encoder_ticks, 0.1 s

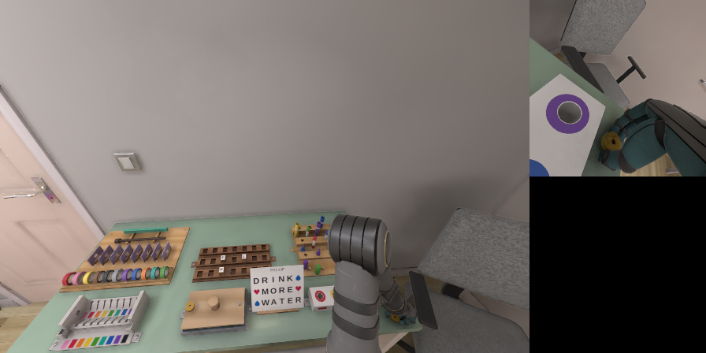R joints 3 31 -43 136 111 -14 -46, 237 -305 13, 0 0 -100, -27 -96 0, 22, tips 13 20 105, 18 57 105, 3 54 106. Torso joints 509. Base. Camera 28 150 723, 84 -8 -53, -9 -100 0
2080,2404,1553,3590,3310,1893,1519,22,13,20,105,18,57,105,3,54,106,509,0,0,2048

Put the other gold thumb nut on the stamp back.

2080,2405,1553,3590,3310,1893,1520,5,14,35,102,17,49,103,3,52,105,509,0,0,2048
